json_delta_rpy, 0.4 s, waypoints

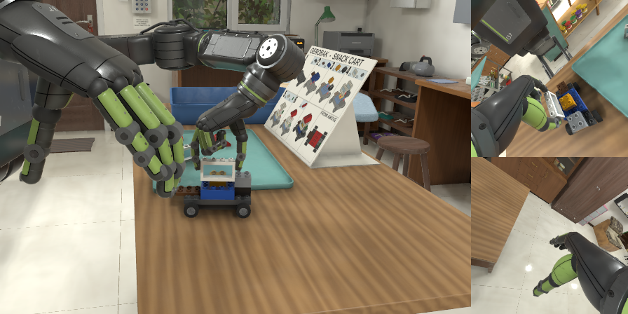R 402 -423 1046, 1 0 -100, 100 0 1, 96, tips 15 -12 123, 21 106 124, 4 106 125, -13 107 122, -28 104 102. L 467 28 903, 0 0 -100, 100 7 0, 38, tips 16 -11 125, 15 -84 125, 6 -45 62, -10 -43 56, -22 -41 51. Base. Camera 528 -783 1180, -4 95 -31, 100 4 2

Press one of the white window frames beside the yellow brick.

{"right": {"position": {"x": 0.0, "y": 0.1, "z": 0.0}, "thumb": {"thumb_x": -0.1, "thumb_y": 0.0, "thumb_z": 0.0}}, "left": {"position": {"x": -0.3, "y": 0.2, "z": -8.5}, "rotation": {"roll": 0.0, "pitch": -0.1, "yaw": 0.1}, "grip": 0.24, "thumb": {"thumb_x": 0.7, "thumb_y": -17.9, "thumb_z": -2.1}, "index": {"index_x": 1.1, "index_y": 16.5, "index_z": -1.3}, "middle": {"middle_x": 0.0, "middle_y": 0.0, "middle_z": -0.1}, "ring": {"ring_x": -0.1, "ring_y": -0.3, "ring_z": -0.2}, "little": {"little_x": 0.7, "little_y": 0.8, "little_z": 0.7}}}
